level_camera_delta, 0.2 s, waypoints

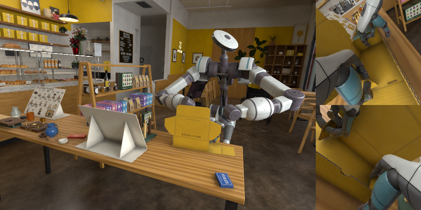R 182 493 1275, -17 98 8, -34 2 -94, 59, tips 21 4 153, 20 111 155, 7 56 98. L 353 486 1147, 1 100 1, 99 -1 -10, 0, tips 24 -48 133, 28 -67 134, 9 -57 78. Base. Camera 530, 1 21 98, 100 -4 0

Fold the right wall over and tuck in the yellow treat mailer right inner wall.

R498507501501501499499t500500500i501501500m501498498 L502504498501499500500t502486492i502511493m500501501 B500500500
